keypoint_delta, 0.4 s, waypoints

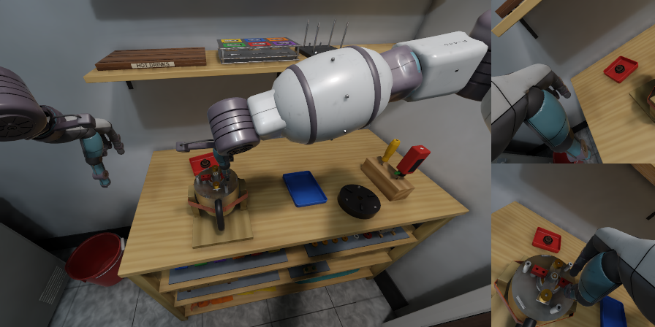R -59 397 421, -1 100 5, -12 -5 99, 8, tips 22 38 153, 23 78 155, 9 54 92. L -357 341 379, 0 100 0, 18 0 -98, 72, tips 22 5 153, 21 -120 154, 8 -54 93. Base. Head -10 42. Camera 620, 0 67 74, 100 0 0

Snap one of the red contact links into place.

R500497500500500496499500505t500500500i500500500m500500501 L500500500499500505501500496t500500500m500500500 B500500500 E499500
